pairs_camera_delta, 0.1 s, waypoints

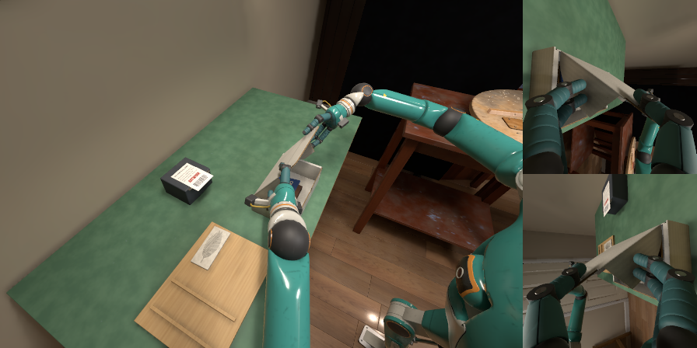R 146 -115 749, -78 62 -9, 18 35 92, 68, tips 0 -43 146, 12 41 146, -12 42 147. L 45 20 626, -1 -41 91, 21 -89 -40, 67, tips 0 43 146, 12 -41 147, -12 -41 147. Base. Camera 641, 2 -69 -73

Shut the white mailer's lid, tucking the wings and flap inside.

R: position x=+6 y=+6 z=+2 rotation rx=+1.5 ry=-5.0 rz=-0.4 grip=-1 thumb thumb_x=+0 thumb_y=+0 thumb_z=+0 index index_x=+0 index_y=+0 index_z=+0 middle middle_x=+0 middle_y=-2 middle_z=-1 | L: position x=+7 y=+6 z=+1 rotation rx=+2.1 ry=+0.3 rz=+4.7 grip=+1 thumb thumb_x=+0 thumb_y=+1 thumb_z=+0 index index_x=+0 index_y=+0 index_z=+0 middle middle_x=+0 middle_y=-1 middle_z=+0 | base forward=+0 left=+0 turn_left=+0.0
